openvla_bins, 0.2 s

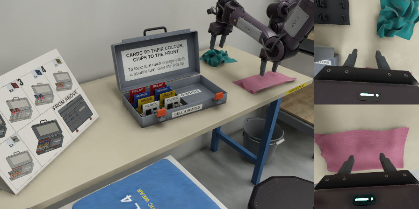R 532 -159 1356, 1 85 53, 88 -26 40, 70. L 291 -286 1385, -8 76 64, 85 -28 44, 50. Base. Camera 638, 0 -85 -53

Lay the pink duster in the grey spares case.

124 141 131 128 128 128 163 127 127 128 128 128 129 116 128 128 128
